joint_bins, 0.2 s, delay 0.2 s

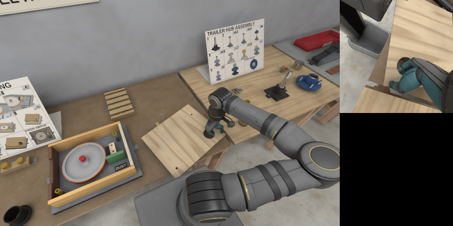R joints 111 74 89 127 -81 83 -53, 278 -241 851, -25 -62 -75, 28 69 -66, 13, tips 13 30 103, 17 56 105, 3 54 106. Torso joints 517. Base. Camera 8 126 1483, 57 -26 -78, -41 -91 0

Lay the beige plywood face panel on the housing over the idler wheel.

129 128 129 128 129 128 128 0 128 127 128 128 128 128 128 128 128 128 128 128 128
